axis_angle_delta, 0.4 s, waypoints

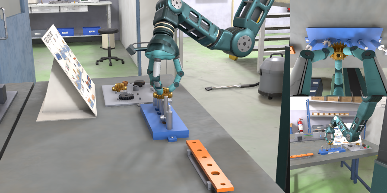R 520 12 117, 0 0 -100, -72 -69 0, 27, tips 0 -22 151, 18 11 151, -20 11 151. Camera 1050 1047 429, -40 -87 -28, -91 42 -2

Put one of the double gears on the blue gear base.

position: 0.1 -0.1 -2.8; rotation: 0.92 -0.38 -0.08 0.3; gripper: 1.2; thumb: 0.0 1.2 -0.5; index: -1.3 -1.3 -0.9; middle: 1.0 -0.9 -0.6
